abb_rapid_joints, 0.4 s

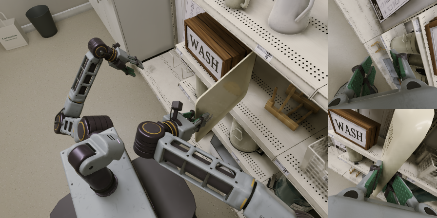R joints 111 19 -68 134 -115 106 92, 369 65 929, 83 23 -51, 28 -96 3, 12. L joints -36 42 78 129 -98 99 -109, 324 596 743, 59 -5 -81, 79 -18 58, 50. Torso joints 146. Camera 125 -305 1596, 19 56 -80, 88 -46 -11
T_ROB_R: MoveAbsJ [111.4,19.3,-68.4,134.5,-115.2,105.7,91.6], vmax, fine, tool0;
T_ROB_R: g_MoveTo 11.8;
T_ROB_L: MoveAbsJ [-35.7,41.9,77.7,128.8,-97.7,98.9,-108.5], vmax, fine, tool0;
T_ROB_L: g_MoveTo 50.2;
Set_torso [146.4];

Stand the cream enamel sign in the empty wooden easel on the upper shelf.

T_ROB_R: MoveAbsJ [123.8,19.3,-78.9,130.1,-108.5,106.5,105.1], vmax, fine, tool0;
T_ROB_R: g_MoveTo 0.0;
T_ROB_L: MoveAbsJ [-35.7,42.0,77.7,128.8,-97.7,99.0,-108.4], vmax, fine, tool0;
